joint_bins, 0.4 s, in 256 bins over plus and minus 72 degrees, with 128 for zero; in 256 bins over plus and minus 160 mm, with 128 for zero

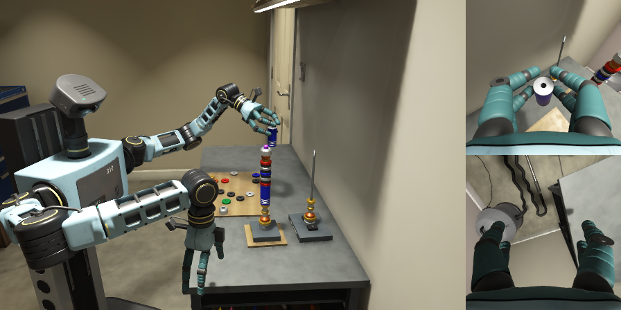R joints 108 35 -95 82 -77 97 136, 530 -172 108, 0 0 -100, 0 100 0, 112, tips 19 -66 131, 19 66 131, -19 66 131, -19 -66 131. L joints 72 68 -29 99 -99 72 -83, 584 354 314, 85 -27 -45, -30 -95 1, 12, tips 19 16 129, 19 -12 128, -19 -22 131, -19 22 131. Torso joints 488. Base. Camera 810 -774 658, -30 88 -36, 95 31 -2

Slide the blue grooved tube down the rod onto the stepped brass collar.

128 128 128 128 128 128 128 255 128 128 128 128 128 128 128 128 128 128 128 128 153 93 115 93 109 133 124 28 128 128 128 128 128 128 128 128 128 128 128 128 129 128 128 128
